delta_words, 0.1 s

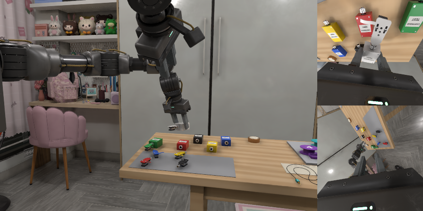R 21 -1 585, 18 62 76, -44 75 -50, 27. L 103 257 1111, 27 93 25, -78 6 63, 40. Camera 348, 0 15 99, 100 0 0

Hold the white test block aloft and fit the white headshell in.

R right 0 tipaway 0 L left 13 down 31 away 51 tipaway 4 ccw 10 close 40
